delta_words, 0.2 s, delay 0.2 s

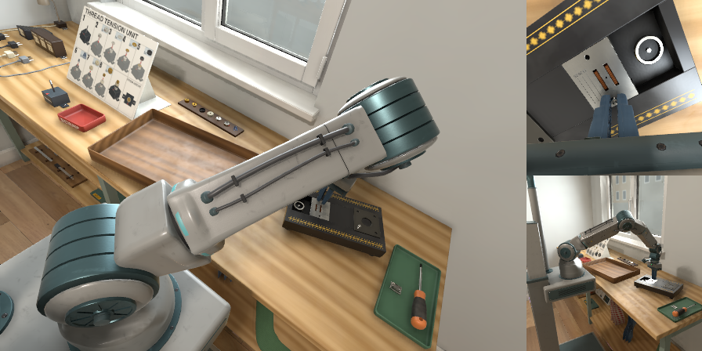R 300 597 548, 0 100 0, -79 0 62, 7. Base. Camera 662, 13 69 71, 98 -18 0

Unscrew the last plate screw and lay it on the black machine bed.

R right 0 ccw 50 close 7 B500500500
